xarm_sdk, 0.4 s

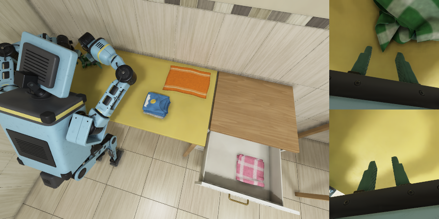R 516 -90 996, 7 0 -100, 87 -48 6, 31. L 570 189 880, 7 0 -100, 23 -97 2, 48. Base. Camera -57 -712 1787, 41 12 -90, 28 -96 -1
right.set_servo_cartesian([515.7, -89.6, 996.3, 176.3, -1.8, 61.1])
right.set_gripper_position(236)
left.set_servo_cartesian([569.9, 188.7, 880.1, 179.1, -3.7, 13.5])
left.set_gripper_position(368)
base.move(0.0, 0.0, 0.0)

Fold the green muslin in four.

right.set_servo_cartesian([515.9, -89.7, 996.2, 176.3, -1.7, 61.1])
left.set_servo_cartesian([573.9, 188.0, 847.2, 179.5, -2.4, 18.1])
left.set_gripper_position(307)
base.move(0.0, -0.2, 0.0)
